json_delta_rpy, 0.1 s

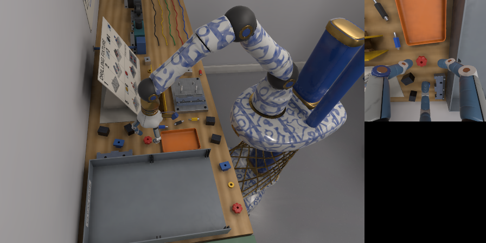R 571 -60 89, 0 -5 -100, 77 63 -3, 60, tips 0 -38 147, 33 19 147, -33 19 146. Base. Camera 737 483 910, -30 -53 -79, -91 40 7

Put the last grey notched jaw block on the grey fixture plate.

{"base": {"forward": 15.8, "left": 22.5, "turn_left": -2.7}}
